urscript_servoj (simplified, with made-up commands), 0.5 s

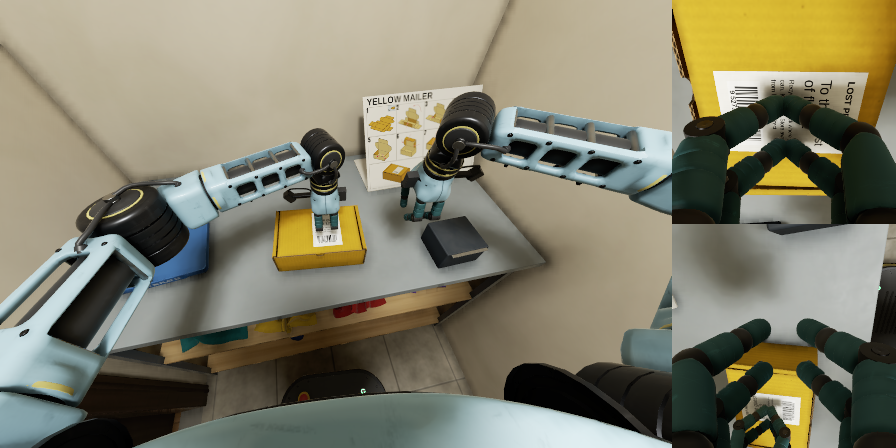R joints 106 61 -100 119 -90 84 58, 451 -222 1009, 17 0 -98, -98 -1 -17, 17, tips 19 -17 131, 19 17 131, -19 17 131, -19 -17 131. L joints 80 8 -84 74 -101 91 66, 495 -21 922, 0 0 -100, 100 0 0, 0, tips 19 5 129, 19 -6 130, -19 -4 129, -19 7 129. Torso joints 700. Base. Head -6 52. Camera 130 -9 1393, 61 -6 -79, -10 -99 0
right: servoj([1.8497, 1.0668, -1.7507, 2.0849, -1.5730, 1.4658, 1.0076])
right: rq_move(216)
right: set_thumb([0.019, -0.017, 0.131])
right: set_index([0.019, 0.017, 0.131])
right: set_middle([-0.019, 0.017, 0.131])
right: set_ring([-0.019, -0.017, 0.131])
left: servoj([1.3941, 0.1382, -1.4739, 1.2979, -1.7621, 1.5927, 1.1483])
left: rq_move(255)
left: set_thumb([0.019, 0.005, 0.129])
left: set_index([0.019, -0.006, 0.130])
left: set_middle([-0.019, -0.004, 0.129])
left: set_ring([-0.019, 0.007, 0.129])
set_torso([0.700])
set_base([0.000, 0.000, 0.0000])
set_head([-0.1033, 0.9084])

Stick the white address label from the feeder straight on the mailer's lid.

right: set_thumb([0.019, -0.016, 0.130])
right: set_index([0.019, 0.016, 0.130])
right: set_middle([-0.019, 0.018, 0.131])
left: servoj([1.3665, 0.1900, -1.4906, 1.4582, -1.7763, 1.5904, 1.2571])
left: set_thumb([0.018, -0.018, 0.116])
left: set_index([0.019, 0.028, 0.104])
left: set_middle([-0.019, 0.030, 0.104])
left: set_ring([-0.019, -0.025, 0.105])
